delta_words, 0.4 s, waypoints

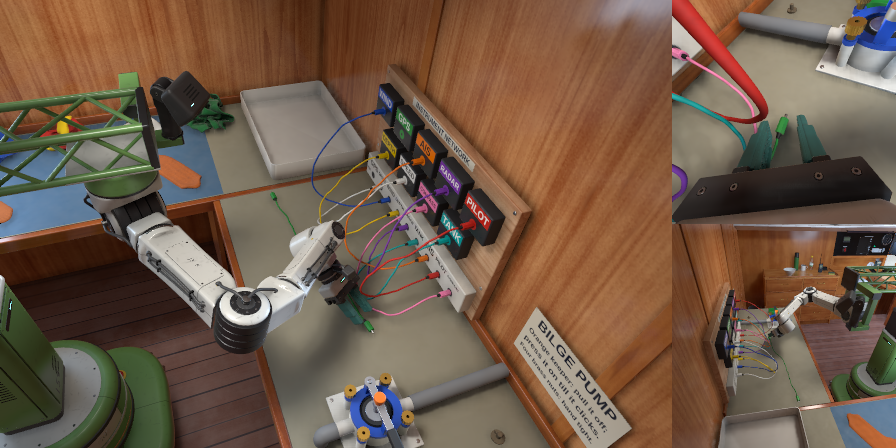R 119 1010 676, 62 67 -41, -55 0 -84, 37. Base. Camera 1865, 4 71 70, 100 -5 0

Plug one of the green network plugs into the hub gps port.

R right 20 down 35 near 5 cw 3 B500500500
